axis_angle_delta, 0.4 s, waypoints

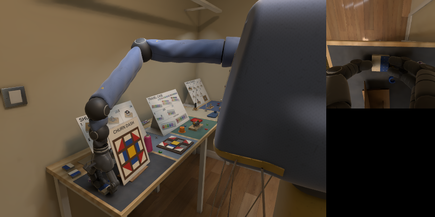R 591 258 15, 0 0 -100, 99 -13 0, 37, tips 0 -31 159, 15 28 160, -15 28 160. Base. Camera 39 738 579, 46 -84 -29, -88 -48 0

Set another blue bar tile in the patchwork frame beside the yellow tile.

position: 3.2 0.4 5.6; rotation: 0.01 0.00 -1.00 11.2; gripper: 2.2; thumb: 0.0 0.4 -0.1; index: 0.0 -0.2 -0.1; middle: 0.0 -0.2 -0.1
base: 0.0 0.0 0.0
